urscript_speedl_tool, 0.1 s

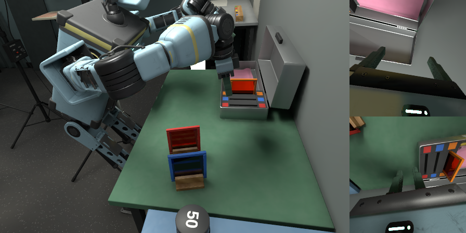R 142 383 660, 19 98 -1, 9 -1 100, 26. L 240 320 1090, 75 65 -13, 19 -1 98, 110. Base. Camera 542, -6 58 81, 100 9 0

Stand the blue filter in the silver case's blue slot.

speedl(in_tool([0.106, -0.213, -0.031, 0.01, 0.03, -0.17]), a=5) # right
rq_move(196) # right
speedl(in_tool([0.000, 0.000, 0.000, 0.00, 0.00, 0.00]), a=5) # left
rq_move(1) # left
set_base([0.000, 0.000, 0.00])
